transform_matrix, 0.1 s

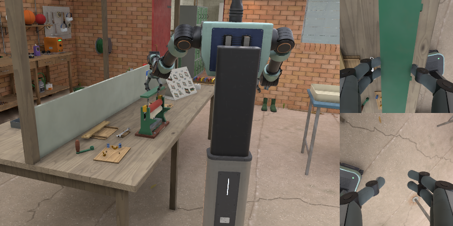R 637 -319 320, 13 -22 -97, 47 -84 26, 42, tips 0 -30 145, 12 29 146, -12 28 146. L 599 437 289, -1 1 -100, -27 -96 0, 49, tips 0 33 145, 12 -34 146, -12 -34 146. Base. Camera -1480 238 800, 95 4 -31, 5 -100 3
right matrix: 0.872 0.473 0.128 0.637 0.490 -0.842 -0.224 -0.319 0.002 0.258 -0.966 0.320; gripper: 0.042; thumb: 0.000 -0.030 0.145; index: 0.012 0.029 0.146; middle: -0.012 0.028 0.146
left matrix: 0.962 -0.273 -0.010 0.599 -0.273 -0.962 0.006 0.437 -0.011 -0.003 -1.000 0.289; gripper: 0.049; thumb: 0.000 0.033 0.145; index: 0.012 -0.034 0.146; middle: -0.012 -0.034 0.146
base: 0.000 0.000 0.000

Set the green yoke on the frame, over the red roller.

right matrix: 0.872 0.473 0.129 0.636 0.490 -0.842 -0.224 -0.319 0.003 0.258 -0.966 0.320; middle: -0.012 0.029 0.146
left matrix: 0.962 -0.273 -0.009 0.598 -0.273 -0.962 0.007 0.436 -0.011 -0.004 -1.000 0.283; gripper: 0.035; thumb: 0.000 0.001 0.133; index: 0.012 -0.008 0.139; middle: -0.012 -0.008 0.139
